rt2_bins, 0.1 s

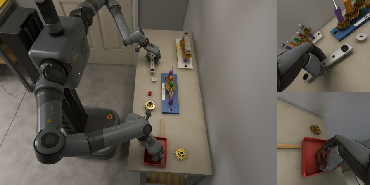R 538 -348 22, 0 0 -100, 82 -57 0, 45, tips 16 17 124, 26 77 125, 6 80 125, -15 70 121. L 484 255 26, 0 0 -100, -100 -7 0, 20, tips 17 -27 123, 25 -64 125, 6 -64 125, -14 -64 121. Base. Camera 504 -674 981, -7 57 -82, 99 12 0

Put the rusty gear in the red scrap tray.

0 128 128 126 128 128 128 175 127 120 133 129 133 131 128 132 130 128 128 128 128 128 128 128 128 128 242 128 128 128 128 128 128 128 128 128 128 128 128 128 128 128
